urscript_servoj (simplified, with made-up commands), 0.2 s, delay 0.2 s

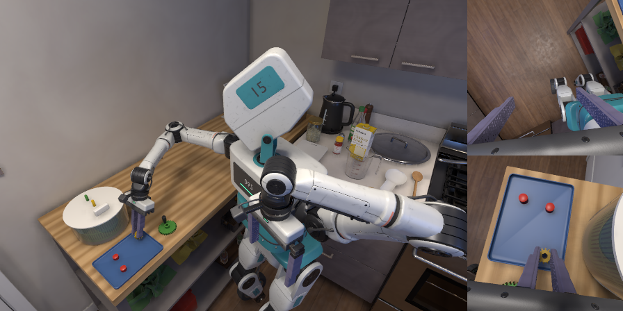R joints 87 63 -93 108 -100 67 24, 511 -277 40, 31 13 -94, 38 -92 -1, 21. L joints 1 130 43 116 -34 101 -132, 265 262 341, 0 0 -100, 0 -100 0, 128. Torso joints 371. Base. Camera 536 549 919, -42 -70 -57, -85 53 -2
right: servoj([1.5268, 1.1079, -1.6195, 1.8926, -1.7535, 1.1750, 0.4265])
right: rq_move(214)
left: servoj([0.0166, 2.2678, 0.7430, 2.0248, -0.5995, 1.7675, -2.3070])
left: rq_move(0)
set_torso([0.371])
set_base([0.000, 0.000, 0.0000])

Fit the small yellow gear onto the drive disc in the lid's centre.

right: servoj([1.6489, 1.1100, -1.5247, 1.8614, -1.6251, 1.3491, 0.3789])
right: rq_move(254)
set_base([0.000, 0.000, -0.0003])
